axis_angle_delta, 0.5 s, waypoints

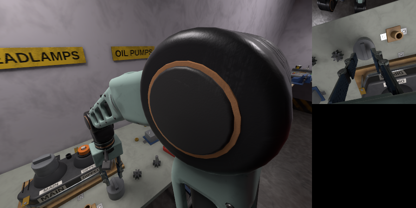R 358 189 109, 0 0 -100, -36 93 0, 40. Base. Camera 8 110 593, 86 -25 -44, -28 -96 0

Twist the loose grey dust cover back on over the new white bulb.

position: 0.0 0.1 -2.8; rotation: 0.05 -0.23 -0.97 0.7
base: 0.0 0.0 0.0
